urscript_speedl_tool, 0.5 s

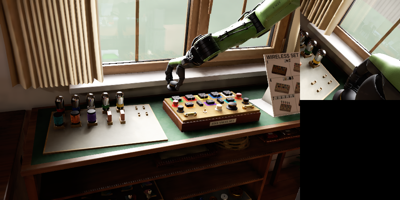R 106 366 940, -9 98 18, -54 -20 82, 29, tips 15 24 124, 23 68 126, 6 69 125, -10 43 56. Base. Camera 569, 1 43 91, 100 -3 0

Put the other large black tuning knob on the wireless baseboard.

speedl(in_tool([-0.184, -0.065, 0.052, 0.07, -0.16, 0.04]), a=5)
rq_move(216)
set_thumb([0.000, 0.000, 0.000])
set_index([0.000, 0.000, 0.000])
set_middle([0.000, 0.000, 0.000])
set_ring([0.000, 0.000, 0.000])
set_base([0.000, 0.000, 0.000])
